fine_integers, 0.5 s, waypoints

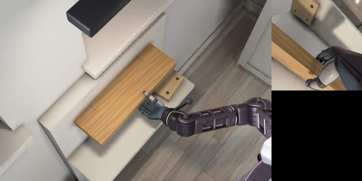R 550 -116 242, 98 0 19, 19 2 -98, 50, tips 13 8 105, 18 70 106, 4 71 105, -10 71 102, -23 73 92. Base. Camera 189 351 1569, 27 -32 -91, -76 -65 0
54991,-11593,24184,-10510,10762,-12834,5046,1259,772,10456,1789,7049,10552,372,7108,10541,-1042,7101,10212,-2277,7284,9174,0,0,0

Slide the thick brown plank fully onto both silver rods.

46054,-11662,22984,-10326,10755,-12824,5029,1271,714,10446,1794,7038,10556,368,7129,10542,-1046,7090,10217,-2297,7295,9163,0,9,1
